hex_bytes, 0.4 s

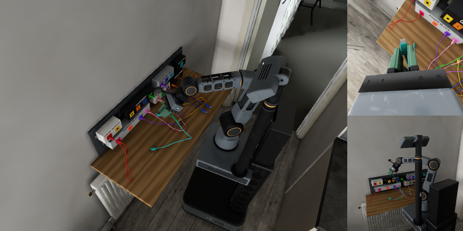R -51 832 730, -65 74 -18, -26 0 97, 15. Base. Camera 2099, 0 76 65, 100 0 0

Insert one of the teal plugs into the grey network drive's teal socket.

81BB3C5536EC969916FFF800800800
